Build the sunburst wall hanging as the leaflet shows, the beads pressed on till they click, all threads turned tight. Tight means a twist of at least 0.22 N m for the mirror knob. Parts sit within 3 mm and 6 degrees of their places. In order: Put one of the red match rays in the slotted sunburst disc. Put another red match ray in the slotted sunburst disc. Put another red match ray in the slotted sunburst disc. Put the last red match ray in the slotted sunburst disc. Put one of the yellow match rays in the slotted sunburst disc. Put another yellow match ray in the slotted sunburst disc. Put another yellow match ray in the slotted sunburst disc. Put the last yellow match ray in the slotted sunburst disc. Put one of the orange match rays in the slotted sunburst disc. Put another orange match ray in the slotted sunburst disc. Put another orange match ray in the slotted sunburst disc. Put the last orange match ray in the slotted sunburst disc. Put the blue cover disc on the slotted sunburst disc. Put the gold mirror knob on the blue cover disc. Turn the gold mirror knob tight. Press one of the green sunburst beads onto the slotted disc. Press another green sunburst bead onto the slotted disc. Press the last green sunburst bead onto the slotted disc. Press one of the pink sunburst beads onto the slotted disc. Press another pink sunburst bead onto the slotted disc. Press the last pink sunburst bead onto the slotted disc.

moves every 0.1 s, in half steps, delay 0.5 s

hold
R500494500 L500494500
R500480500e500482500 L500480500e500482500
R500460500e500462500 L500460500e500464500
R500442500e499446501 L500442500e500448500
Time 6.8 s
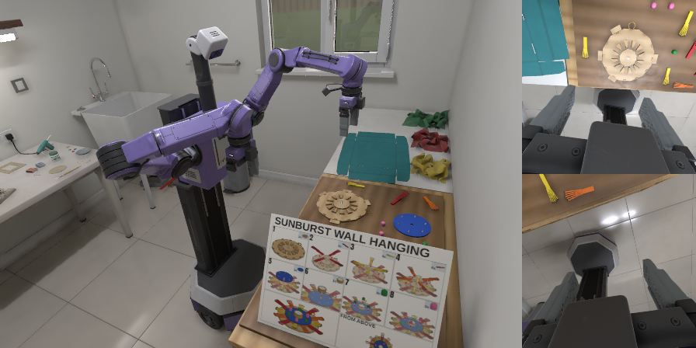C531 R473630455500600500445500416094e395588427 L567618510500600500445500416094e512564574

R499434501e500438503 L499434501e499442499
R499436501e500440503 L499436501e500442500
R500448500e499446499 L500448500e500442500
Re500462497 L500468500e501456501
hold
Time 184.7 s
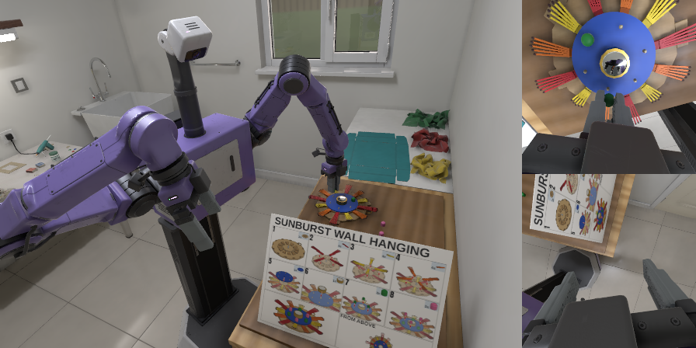C531 R463599365531595499498500400094e372584356 L554681504500600499416499445015e517556477

L500512500
L500512500
L500514500
L501516501
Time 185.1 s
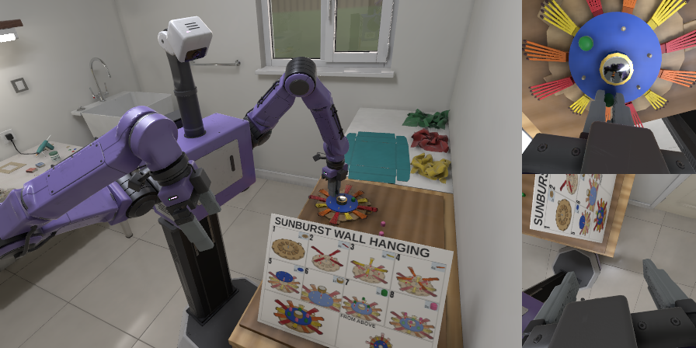C531 R463599365531595499498500400094e372584357 L555686504500600500416499445015e521558478

L501518501
L500514500
L500510500
L500504500499500501510
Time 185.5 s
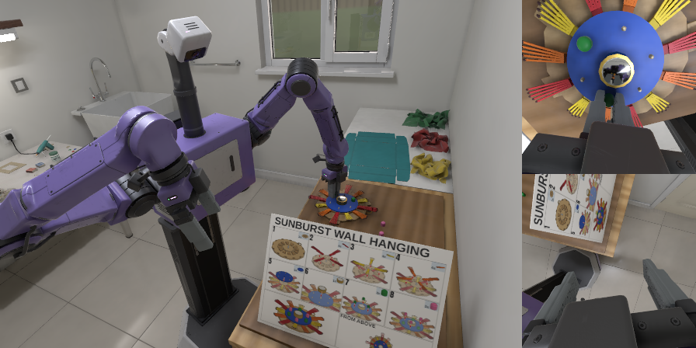C531 R463599365531595499498500400094e372584356 L555687504500600500416500445015e522559479

L500502500499500501509
L500500500
hold
hold
hold
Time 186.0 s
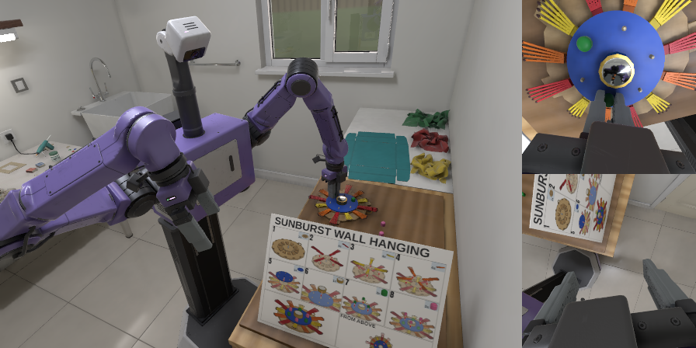C531 R463599365531595499498500400094e372584356 L555687504501600500416501445014e523559479

hold
hold
L501484501
L500470500e472490480
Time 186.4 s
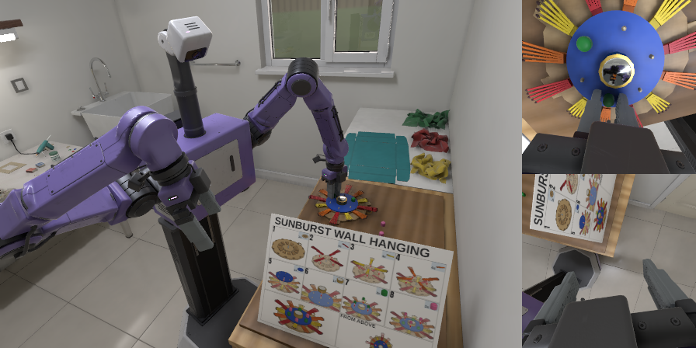C531 R463599365531595499498500400094e372584357 L555687504500600500416500445023e523559479

L500462489500504500500e459488473
L495464472501508501505e454488467
L492474443501516501500e448492461
L491484414500524500500e445494459
L487492378500534500500e446490469
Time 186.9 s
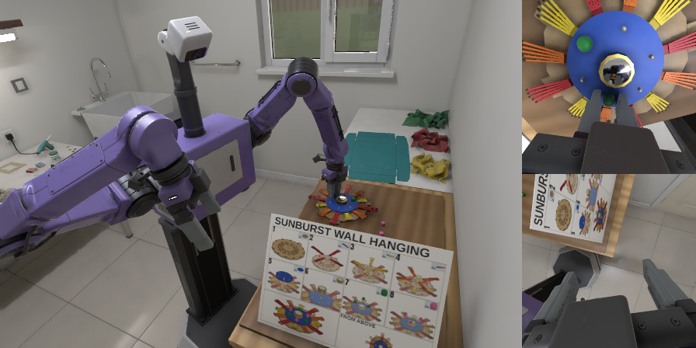C531 R463599365531595499498500400094e372584356 L555686504500600500416500445023e521558479

L484498350500542500500e452486483
L481506330500548500500e468488493
L481514325499550501500e484498493
L483522337497546500500e499512484
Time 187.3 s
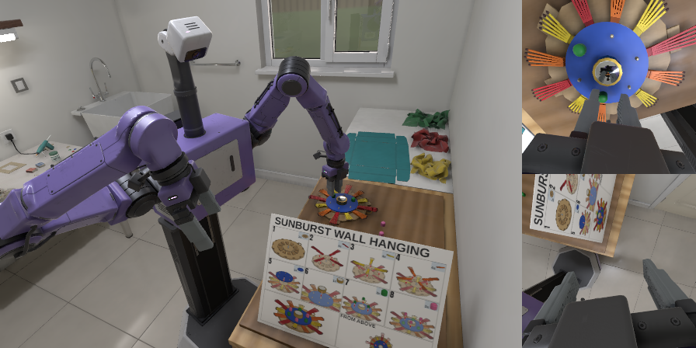C531 R463599365531595499498500400094e372584357 L554681497500600500413500451028e513556473

L485530360497540500500e510520479
L488530394497530500500e513522479
L492524426497520500500e511520483
L495514458e507514490
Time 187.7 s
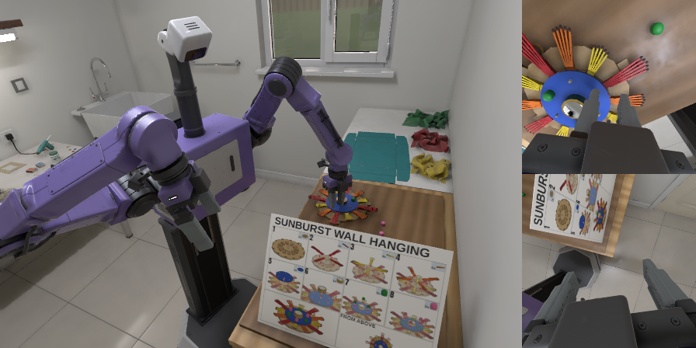C531 R463599365531595499498500400094e372584357 L551681474500600501404500472028e507555470

Le504506496
hold
hold
hold
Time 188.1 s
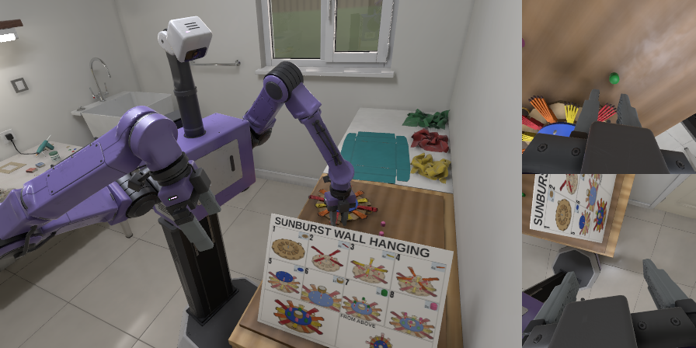C531 R463599364531595499498500400094e372584356 L549685456500600501401500489028e507558467

L503514500
L503526500
L503536500
L500536500
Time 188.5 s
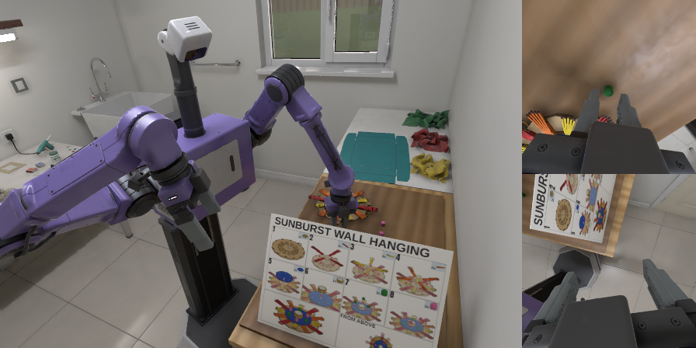C531 R463599365531595499498500400094e372584356 L549686453500600500400500492028e508559466

L500528500
L499518501500502500472
hold
hold
hold
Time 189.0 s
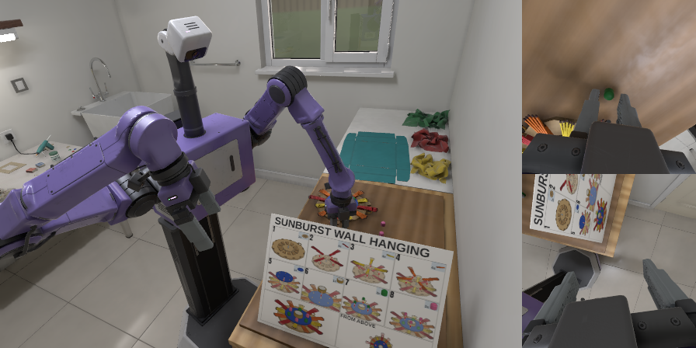C531 R463599365531595499498500400094e372584356 L549690453500600500400500492028e511562465

hold
hold
L500488500
L500474503
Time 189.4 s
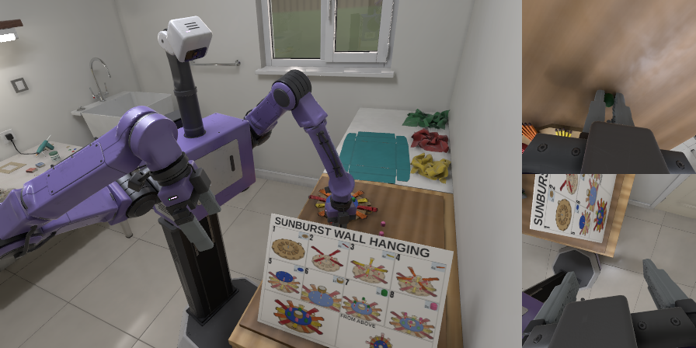C531 R463599365531595499498500400094e372584356 L549693453500600500400500493015e513563465

L503448511500504500500
L504432524500510500500
L508436548500522500500
L515452572500536500500
L522472605501550501500
L528486625501560501500e539472585
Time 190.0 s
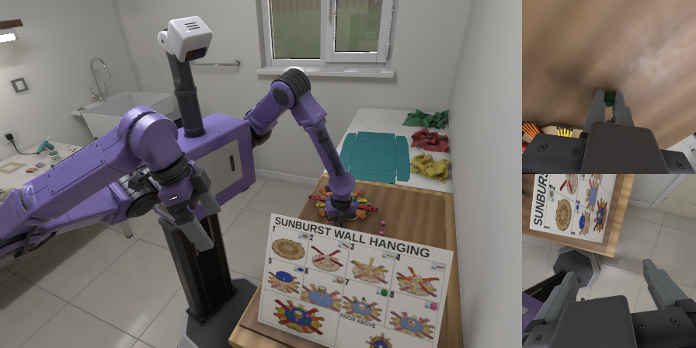C531 R463599365531595499498500400094e372584356 L549690453500600500400500493015e511561466

L526496626501560501500
L522504613501556499500
L515510586501542499500
L508512559501530499500
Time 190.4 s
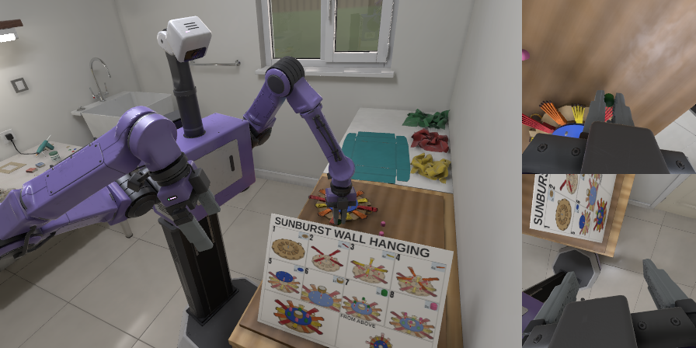C531 R463599365531595499498500400094e372584356 L551681462500600499400500509015e511554475

L505510534
hold
hold
hold
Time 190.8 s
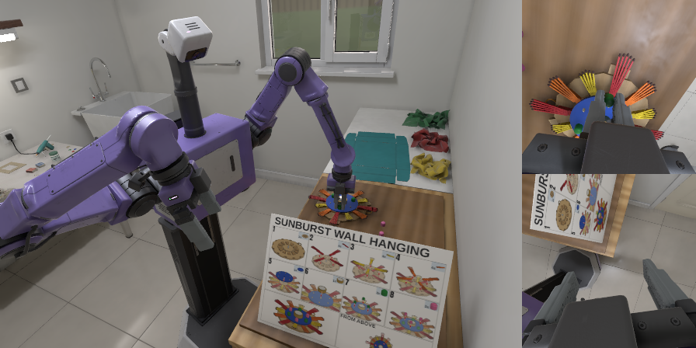C531 R463599365531595499498500400094e372584356 L555681480500600500408500538015e517551488

hold
L500512500
L501522501
L501526501
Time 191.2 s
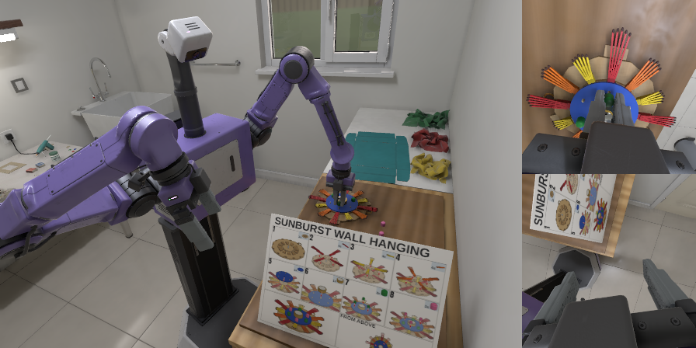C531 R463599365531595499498500400094e372584357 L556682484500600500411500545015e520552490

L501522501
L500516500
L500512500
L500512500
L500514500
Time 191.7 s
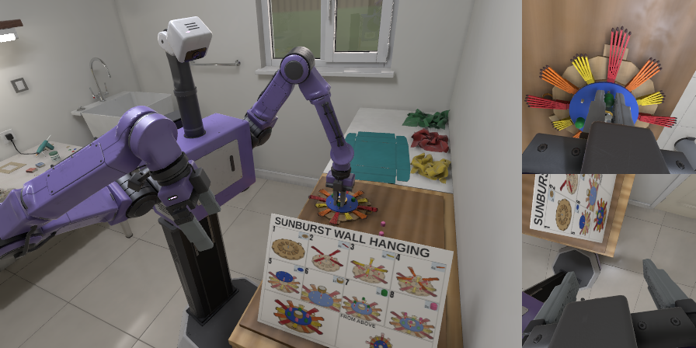C531 R463599365531595499498500400094e372584357 L556683484500600500411500545015e521552490

L500514500
L500518500
hold
hold
